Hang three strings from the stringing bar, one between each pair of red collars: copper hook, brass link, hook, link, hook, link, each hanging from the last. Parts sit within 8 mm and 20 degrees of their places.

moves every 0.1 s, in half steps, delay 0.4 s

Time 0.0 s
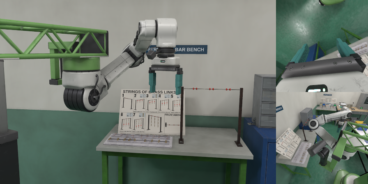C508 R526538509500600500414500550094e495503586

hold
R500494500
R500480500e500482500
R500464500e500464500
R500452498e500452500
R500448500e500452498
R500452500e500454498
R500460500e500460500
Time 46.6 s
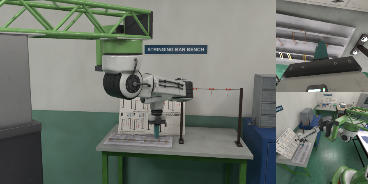C508 R528623645500600500598500519000e551543565

R512498486508536501500
R512500486506536499500
R514500486506536499500
R512500486506534501500
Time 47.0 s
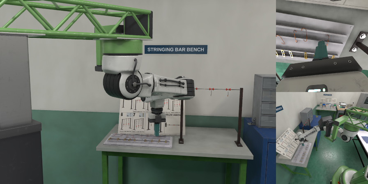C508 R528621644500600501599500516000e552541564

R507498491504522501500
R502500498502508500500
hold
hold
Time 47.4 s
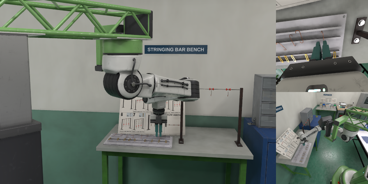C508 R531621642501600506599499489010e557542559

hold
R502500498500498502500
R502504498501494504500
R502506498499492506500
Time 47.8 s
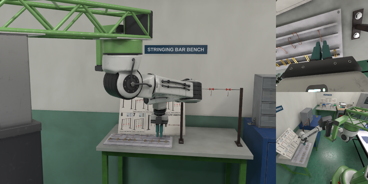C508 R532621640502600508598500480010e559543557

R502504498499494508500
R502504498501494506500e504498497
R502504498501494506500
R498504500501494506500
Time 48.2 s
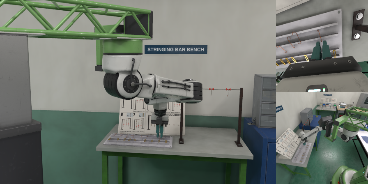C508 R532621640500600508598502482010e559544556

R500504500501494506500
R500504500499494504500
R500504500499496504500
R498506500
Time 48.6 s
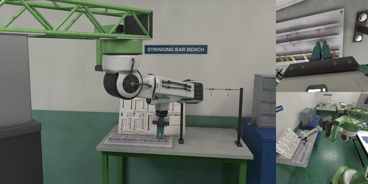C508 R532622640494600508599507487010e560544555

R500508500
R498508500
R498508500
hold
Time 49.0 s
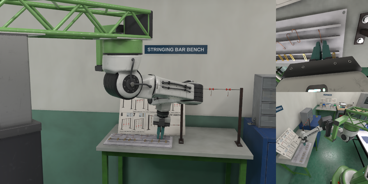C508 R532624640491599507599510490010e559545555

hold
R500498500500500500490
hold
hold
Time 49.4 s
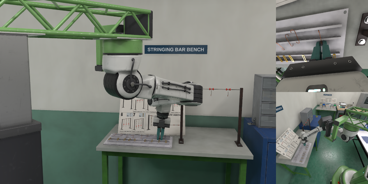C508 R532625640491599507599510490010e559546555

hold
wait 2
R500498498
R500486498
R501474496502500500500
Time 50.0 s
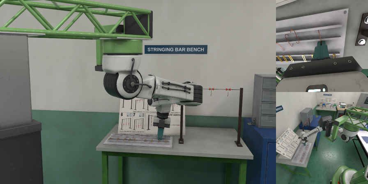C508 R532625640491599507599510490001e559546555

R503462493506502499500
R506456489510508498500
R508452487515514495500
R508456485521518494500e535482452
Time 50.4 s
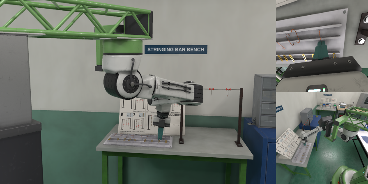C508 R532624640491599507599510490000e559546555

R508458485527520491500
R510460484529520491500
R508462485531520491500
R510464484531520489500
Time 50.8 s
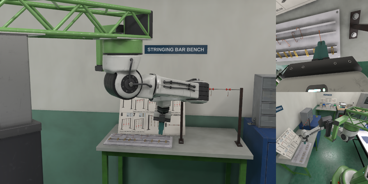C508 R533614638494598517598509484000e564543549

R510466484530518487500
R512466484530516487500
R512466484532512487500
R514464486534510484500
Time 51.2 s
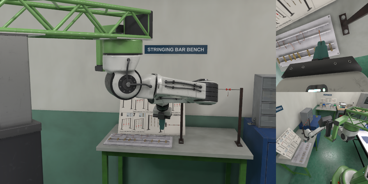C508 R535606634505592538596507471000e571542538

R514466488534506482500
R516466487534504482500
R518466485534500482500
R520466487534494484500
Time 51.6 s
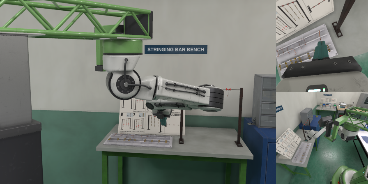C508 R537599631518580557593505463000e574547528

R520466489534490484500
R520466489534488484500
R522466488532486487500
R525464490533484489500
